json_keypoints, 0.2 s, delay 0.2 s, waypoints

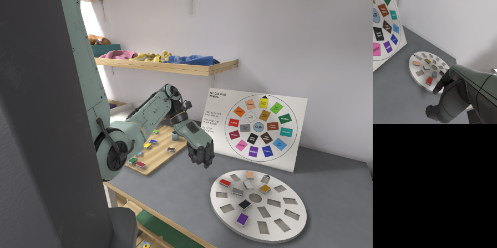R 370 -275 77, 3 -5 -100, -74 -67 1, 19, tips 19 29 149, 20 83 151, 8 52 89, -13 49 79. Base. Camera -204 -163 484, 91 -10 -40, -11 -99 0
{"arm": {"points": [366.8, -269.0, 196.7, 384.9, -262.2, 76.6, 355.7, -288.6, 77.2], "thumb": [19.1, 29.2, 148.9], "index": [20.0, 83.1, 150.5], "middle": [8.2, 52.3, 89.4], "ring": [-13.4, 48.5, 79.4]}, "base": [0.0, 0.0, 0.000]}

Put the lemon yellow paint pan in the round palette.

{"arm": {"points": [463.8, -208.6, 193.0, 481.8, -197.5, 73.3, 456.9, -228.5, 73.2], "thumb": [19.3, 28.4, 148.9], "index": [19.9, 82.8, 150.5], "middle": [8.1, 52.9, 89.9], "ring": [-13.0, 48.3, 79.5]}, "base": [-0.2, 0.0, 0.000]}
